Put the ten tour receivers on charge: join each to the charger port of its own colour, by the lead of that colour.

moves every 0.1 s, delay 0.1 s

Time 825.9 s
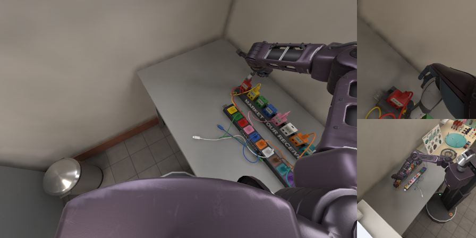C563 R587625370504600503587495550038t513503592i513571593m505537562r492534555l482533550e586550301 E500563

R500500492t500505501
R499499492
R499499493
R499500494
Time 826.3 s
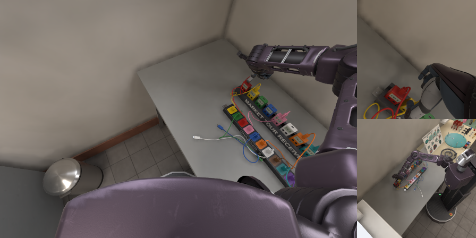C563 R587626367504600503587495550035t513506593i513571594m505537562r492534555l482533550e588549299 E500563

R500499496
R499499497
hold
hold
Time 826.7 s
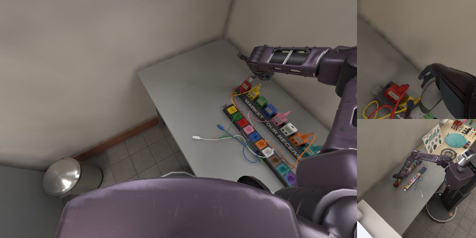C563 R587626366504600502587495550035t513507593i513571594m505537562r492534555l482533550e589549298 E500563

hold
R498483497t500506498i500495498
R495467492500499500500e510480490
R486460479500494499500t500505498e517473482
R476466466499488499500i501495499
